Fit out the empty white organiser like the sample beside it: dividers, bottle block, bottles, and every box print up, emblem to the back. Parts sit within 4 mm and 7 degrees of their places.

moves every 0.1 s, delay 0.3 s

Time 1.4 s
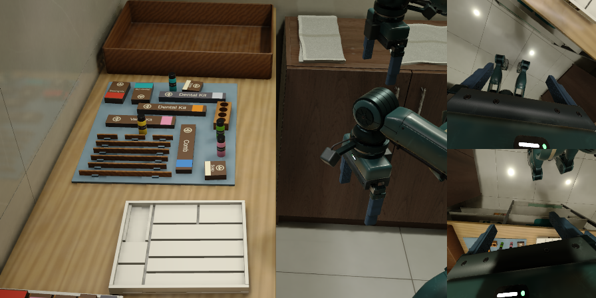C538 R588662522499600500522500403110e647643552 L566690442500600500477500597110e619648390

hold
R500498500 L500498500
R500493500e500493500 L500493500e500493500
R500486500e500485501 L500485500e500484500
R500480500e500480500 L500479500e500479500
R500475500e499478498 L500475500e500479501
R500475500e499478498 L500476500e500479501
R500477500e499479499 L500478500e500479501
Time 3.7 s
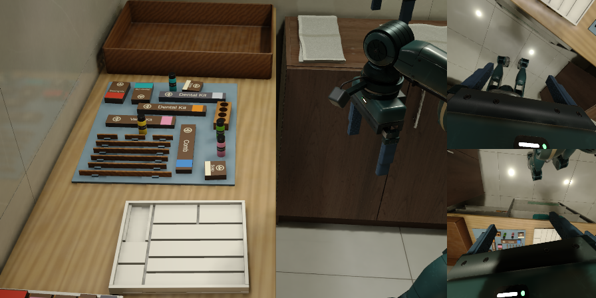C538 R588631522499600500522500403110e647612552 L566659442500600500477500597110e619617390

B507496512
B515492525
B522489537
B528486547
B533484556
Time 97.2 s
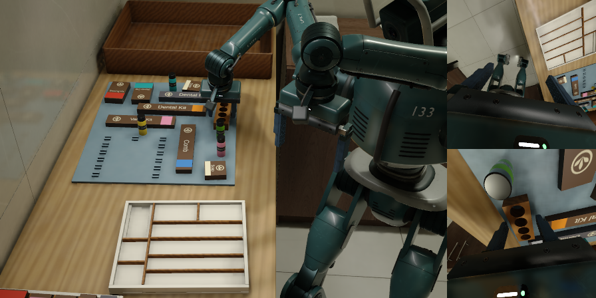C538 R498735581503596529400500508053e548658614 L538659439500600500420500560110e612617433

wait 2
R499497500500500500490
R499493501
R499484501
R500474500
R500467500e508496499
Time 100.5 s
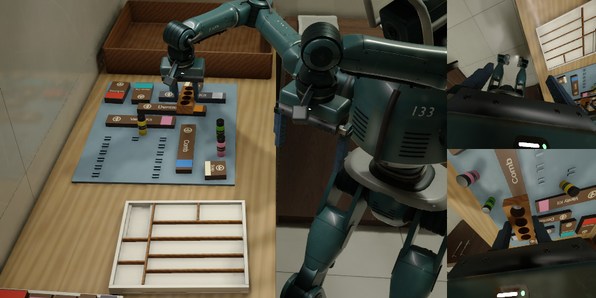C538 R470710560502598521400501508043e517666606 L538659439500600500420500560110e612617433

R472505450496499501500e462513465
R474503447496498501500e465509461
R477501444496498500500
R480499442496498500500
R484497441496498501500e476499455 Le499500500
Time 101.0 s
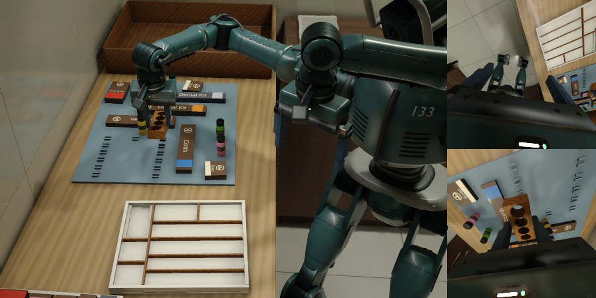C538 R454714534501599515400500506043e495674587 L538659439500600500420500560110e612617433

R488494442496499501500e481494456
R492491443496499501500e485492456
R496492445496498500500e488493457
R498491449496498500500e492493461
R500490455496499500500e495491465
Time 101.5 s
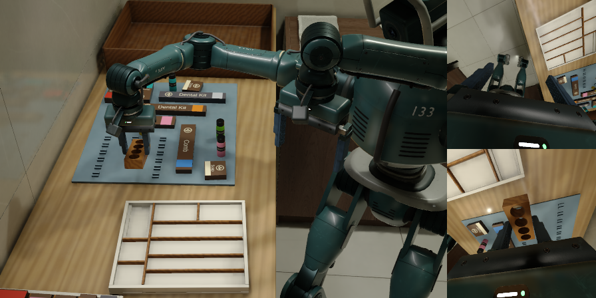C538 R445711502500600508400500503043e482673561 L538659439500600500420500560110e612617433

R502490460
R503490464498500501500
R504491470498499501500
R504492476498499500500
R503494483498500500500
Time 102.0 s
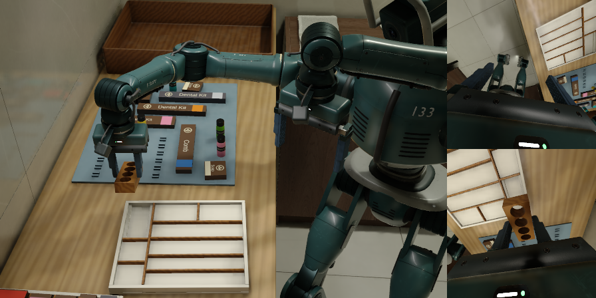C538 R445706477500600503400500501043e479669541 L538659439500600500420500560110e612617433

R502496488
R501498494
hold
R500500500
hold
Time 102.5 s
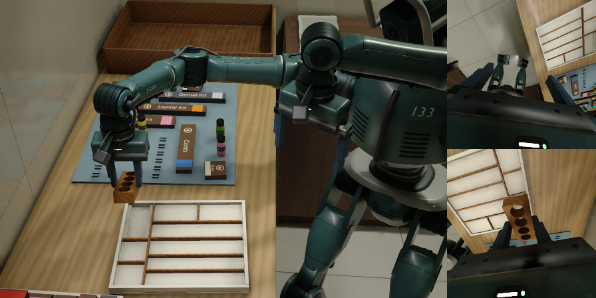C538 R447703468500600500400500500043e479667534 L538659439500600500420500560110e612617433

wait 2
R500500501501500499500
R501501502504499499500
R501503502507499499500
R501509503510499498500
R502516505512499497500e502499483
R502524505513499498500e503497484
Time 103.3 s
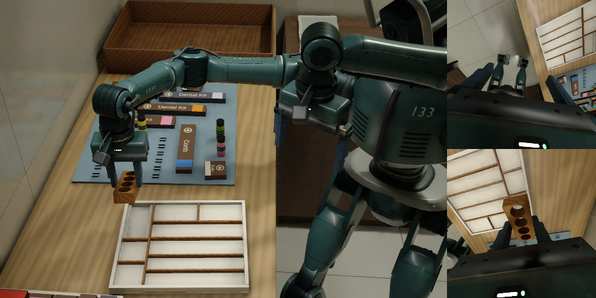C538 R447703469501600504400501500043e480667531 L538659439500600500420500560110e612617433

R502529505514499498500e503503480
R501531504512499498500e503511482
R501532504510499498500e503512485
R501528503507500499500
R501523501504500499500
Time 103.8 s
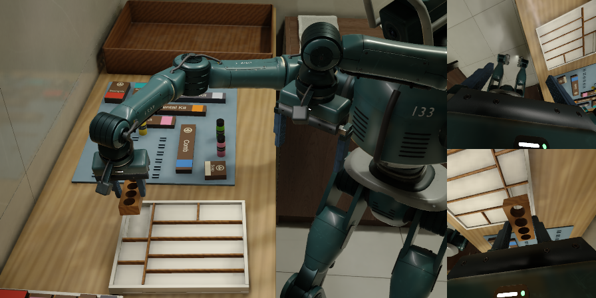C538 R448715471505596528400506499043e481669521 L538659439500600500420500560110e612617433

R500514500
R500507500
hold
hold
hold
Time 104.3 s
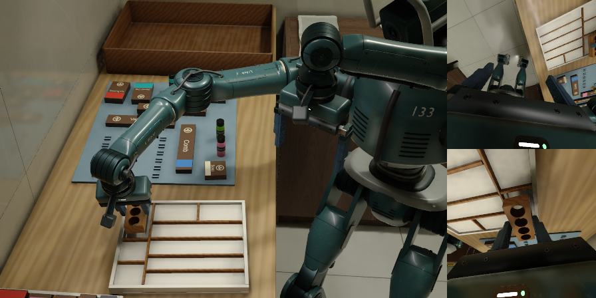C538 R448728472507593537400508499043e482673517 L538659439500600500420500560110e612617433

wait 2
R499502500
R499504500
R500506500
R500506500
R500504499
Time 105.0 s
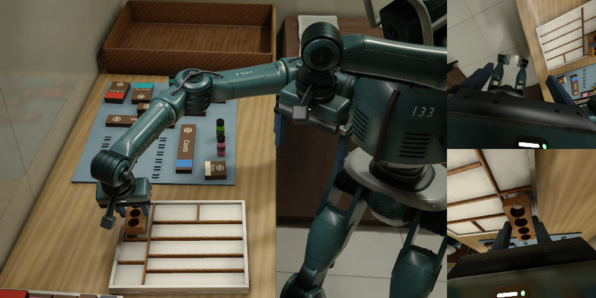C538 R448729472507593537400508499043e482673517 L538659439500600500420500560110e612617433

R500503499
R500504499498500500500
R500506500496500499500
R499504501496500499500
R498502501497501500500
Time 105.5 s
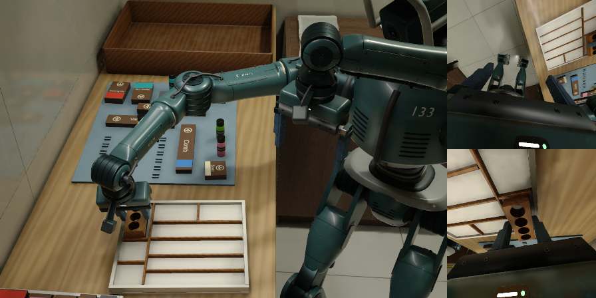C538 R448731472507593536400508499043e482675517 L538659439500600500420500560110e612617433

R499503501498500503500
R501504501499500506500
R501504500499500507500
R502504500499500506500
hold
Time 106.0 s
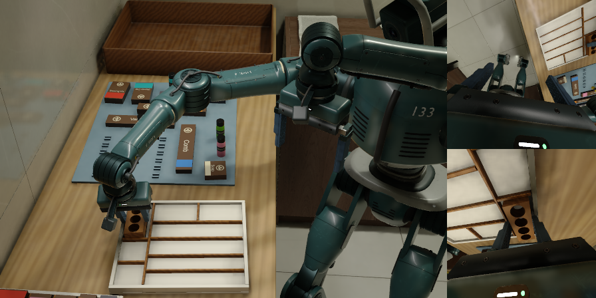C538 R448734472504595531400504499043e481675522 L538659439500600500420500560110e612617433

hold
R500500500
hold
R500500500500500500510
R500500500500500500507
hold
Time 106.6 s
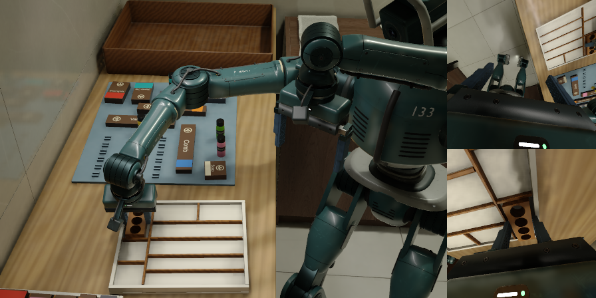C538 R448735472499595530400499499043e480675524 L538659439500600500420500560110e612617433

hold
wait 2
L498500500498503506500
L497500499497506512500
L498499499496507514500
L497499499496507513500
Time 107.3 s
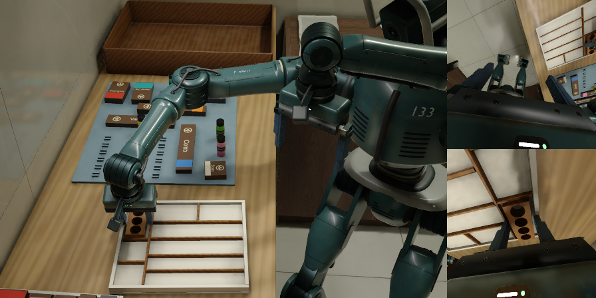C538 R448735472499595530400499499050e480675524 L538659439499600500420499561110e614617432

L496499500496507513500
L496499500496507513500
L498499500498504508500
hold
L499500500500500500500
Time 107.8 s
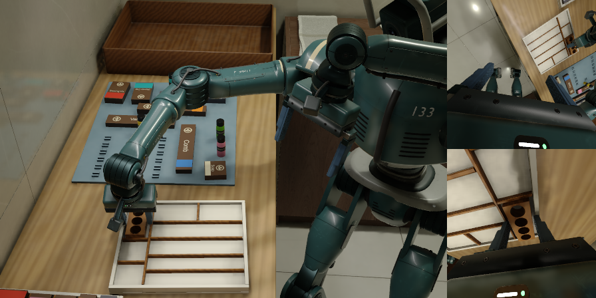C538 R448735472499595530400499499050e480675524 L536658439473596494431485571110e625615427

L500500500
hold
hold
L500500499
hold
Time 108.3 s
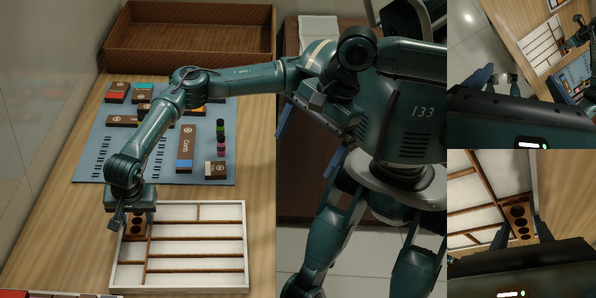C538 R448735472499595530400499499050e480675524 L536658439469595494434483573110e626615426

hold
hold
R500497500
R500493500
R500482501
R501473503500502500488
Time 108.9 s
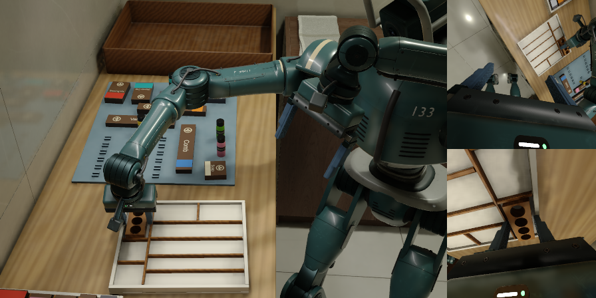C538 R448734472499595530400499499050e480675524 L536658438469595494434483573110e626615426

R506468510499506500500
R511469519499511500500
R517478530498517500500 L500500500
R523488538498523500500
R525494543498526501500
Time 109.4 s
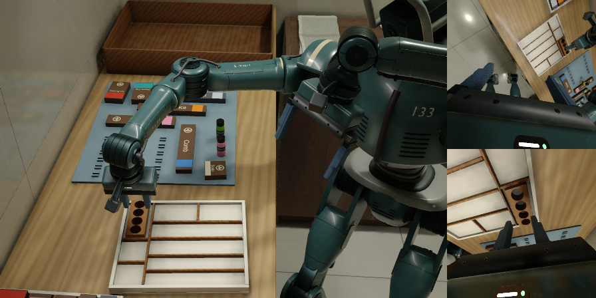C538 R451720477501596529400499508038e479670531 L536658438469595494434483573110e626615426

R526498546497527501500
R527500546497527501500
R527501545498528501500
R526501545498528501500
R526501545498527501500
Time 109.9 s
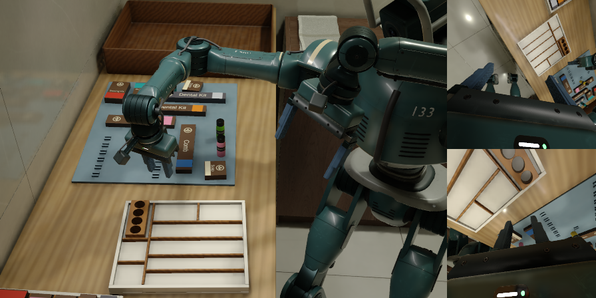C538 R465717500510598519415498553038e482672561 L536658438469595494434483573110e626615426

R526501546498527501500
R525501546499528502500
R525500545499528502500e541512545
R525501544499527502500e546512543 Le501498502
R525501545499527502500e554502542
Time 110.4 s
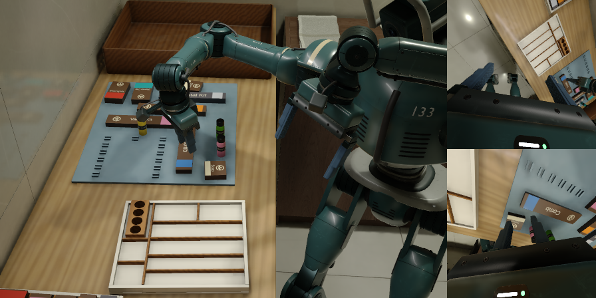C538 R479717526514599508454499589038e498676590 L536658438469595494434483573110e626615426

R524501545500527502500e559489537
R523500542501525502500e560482530 Le500498499
R519500535500521502500e556479521
R513502525500515501500
R507504515501509501500
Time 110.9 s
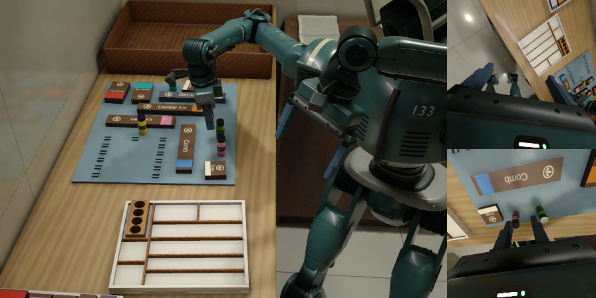C538 R493717550511599499504500600038e529674612 L536658438469595494434483573110e627614426

R503507507501504500500
R501507502
R500504500
hold
hold
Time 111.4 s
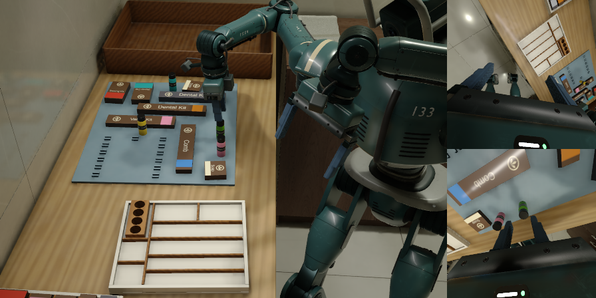C538 R497720558510600498520500598038e542671615 L536658438469595494434483573110e627614427

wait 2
R500501501
R500503501
R500508502
R500512503
R499515503
R499516503
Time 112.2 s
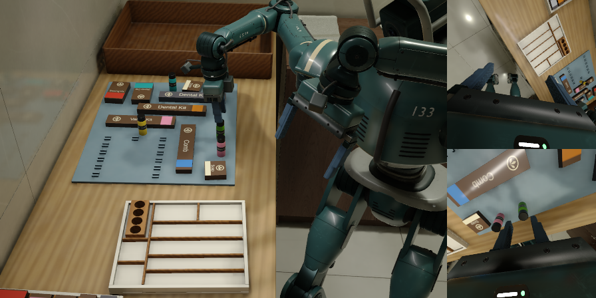C538 R497721558510600498520500598038e542671615 L536658438469595494434483573110e627614427

R500516502
R500513500499500500500e502504501
R500508500e499505499
R500504500
R500502500
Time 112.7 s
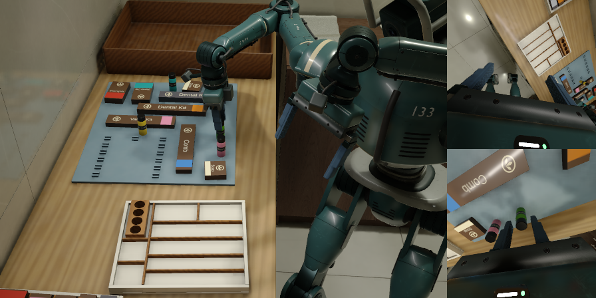C538 R497730559510599498520500598038e543672615 L536658438469595494434483573110e627614427

hold
L500500500
R500499500500500500482
hold
R500500500
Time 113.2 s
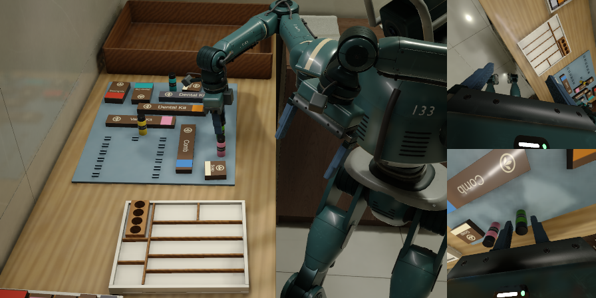C538 R497732559510599498520501598038e543672616 L536658438469595494434483573110e627614426

hold
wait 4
R500497500
R500491499
R498480496500498500500
R495472491500495500500
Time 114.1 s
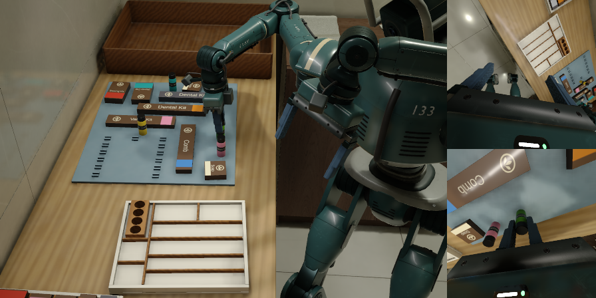C538 R497731559510599498520500598023e543672616 L536658438469595494434483573110e627614426

R491473481500491500500e472501493
R486479472500487500500
R482488464500484500500
R479496459500481500500
R479500459500481500500
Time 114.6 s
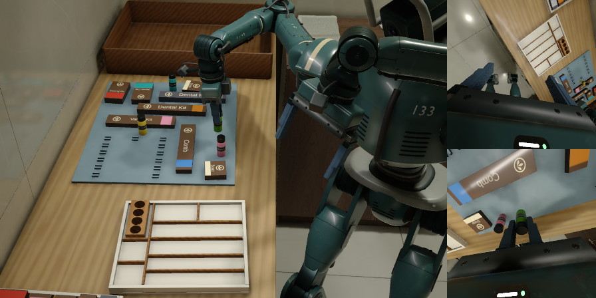C538 R494719553510600499509501600023e532672613 L536658438469595494434483573110e627614427

R479500458500481500500
R479500458500481501500
R479500458500480501500
R479500459500480500500
R479500458500481500500
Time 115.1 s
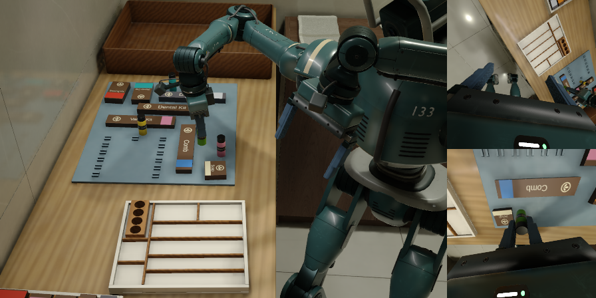C538 R482717531510599503474500597023e504672596 L536658438469595494434483573110e627614427

R478500458500481501500
R479500458499480501500
R479500458499480500500e480503457 Le501500500
R478500458500481500500
R478499459500481501500
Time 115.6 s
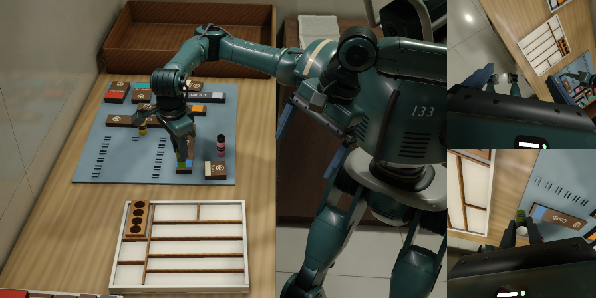C538 R470717507508599507440499580023e486676573 L536658438469595494434483573110e627614427

R479500459499481501500
R479500458499481500500
R479500458500481500500
R480500461500482501500
R481501465499484501500
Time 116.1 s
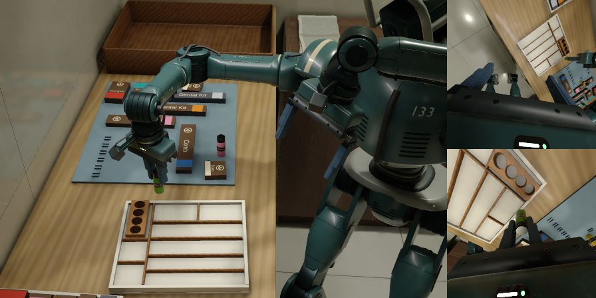C538 R459717484505599509415499552023e479677546 L536658438469595494434483573110e627614427

R486507475499488501500
R491513485500493501500
R494513493500497501500
R498509498
hold
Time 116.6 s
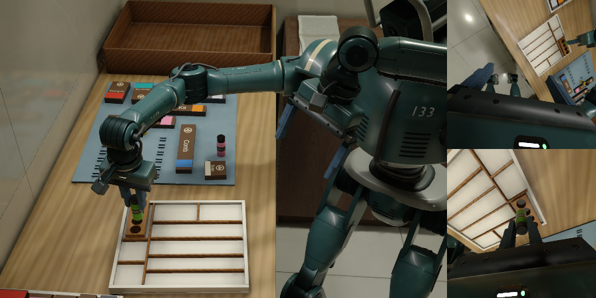C538 R449719466502599511403499525023e480677527 L536658438469595494434483573110e627614427

hold
hold
hold
R500500500
hold
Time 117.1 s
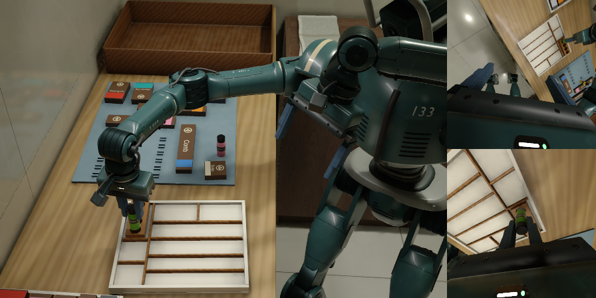C538 R448722465501599510403498524023e480678526 L536658438469595494434483573110e627614427

hold
R500503500
R500505500
R500506500
R500506500
R500509500
R500511500
R500512501
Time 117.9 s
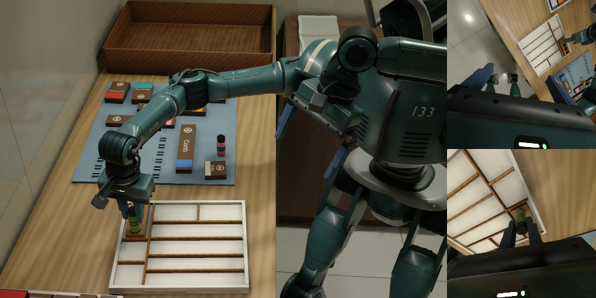C538 R449725465501599511403498524023e480679527 L536658438469595494434483573110e627614427

R500511500
R500507500
R500504500
hold
R500501500
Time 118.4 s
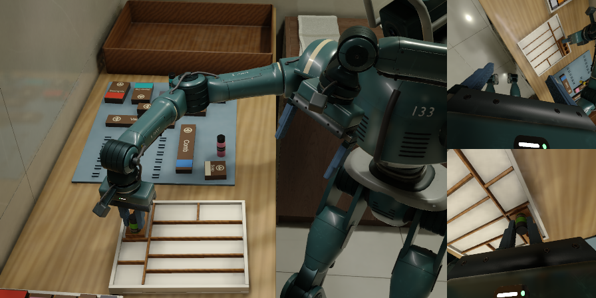C538 R449731465501599510403498524023e480681527 L536658438469595494434483573110e627614427

hold
hold
R500500500500499500507
hold
hold
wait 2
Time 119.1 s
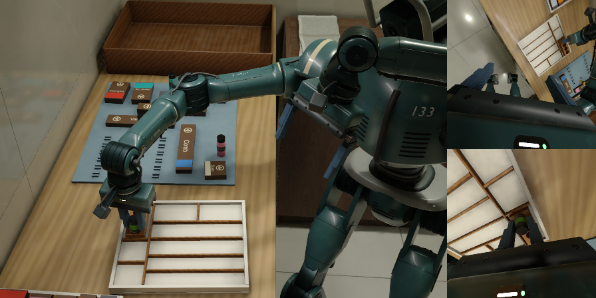C538 R449731465501599511403498523030e480681527 L536658438469595494434483573110e627614427

hold
R500497500
R500493500
R500483500
R500475501
R501474504500501500500
R501479511500502499508
R501487522500503500500
